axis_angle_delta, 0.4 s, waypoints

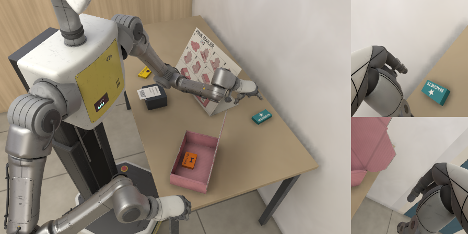R 490 -203 985, 17 12 -98, 79 57 21, 25, tips 14 22 134, 16 80 135, 6 46 80, -11 44 71. L 575 438 965, 12 29 -95, -86 -44 -25, 73, tips 9 10 133, 17 -111 135, 7 -47 80, -11 -43 71. Base. Camera 622 -531 1884, -27 60 -75, 91 41 0

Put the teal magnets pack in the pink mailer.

right position: 0.0 0.0 0.0; rotation: 0.70 -0.70 0.15 0.1; gripper: 2.5; thumb: 0.0 0.0 0.0; index: 0.0 0.0 0.0; middle: 0.0 0.1 0.0; ring: 0.0 0.0 0.0
left position: 6.0 4.3 -6.5; rotation: -0.32 0.30 0.90 25.4; gripper: 7.3; thumb: 0.0 -0.1 0.0; index: 0.0 -0.2 -0.1; middle: 0.0 0.0 0.0; ring: 0.0 0.0 0.0
base: 0.0 0.0 0.0
